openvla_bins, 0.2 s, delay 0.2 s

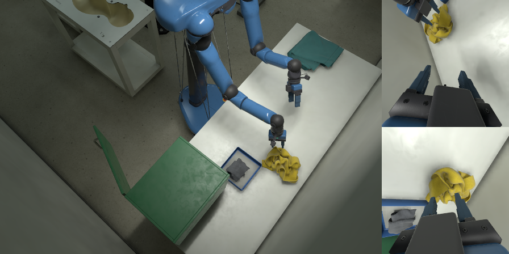R 519 108 1726, 24 62 74, 94 4 -34, 46. L 611 -146 1711, 16 87 46, -15 -44 89, 70. Base. Camera 2608, -3 -40 -92

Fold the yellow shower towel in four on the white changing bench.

133 136 140 124 114 121 125 128 128 128 128 128 128 189 128 128 128
